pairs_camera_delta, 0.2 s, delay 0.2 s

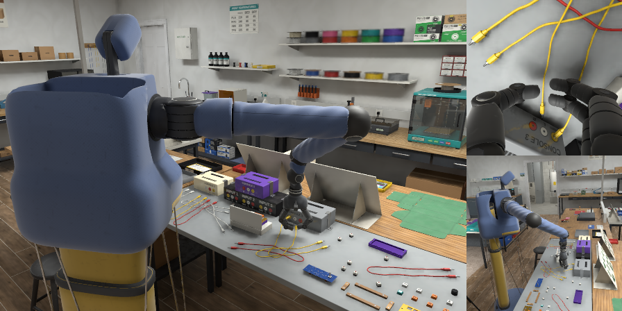R 294 344 1728, 5 95 30, -98 -1 20, 14, tips 0 -19 159, 15 18 160, -15 18 160. Base. Camera 890, -1 -95 -30

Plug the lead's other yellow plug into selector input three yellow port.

position x=+13 y=+9 z=+62 rotation rx=-1.3 ry=+0.3 rz=-5.8 grip=+1 thumb thumb_x=+0 thumb_y=-1 thumb_z=+0 index index_x=+0 index_y=+0 index_z=+0 middle middle_x=+0 middle_y=+0 middle_z=+0 | base forward=+0 left=+0 turn_left=-0.1
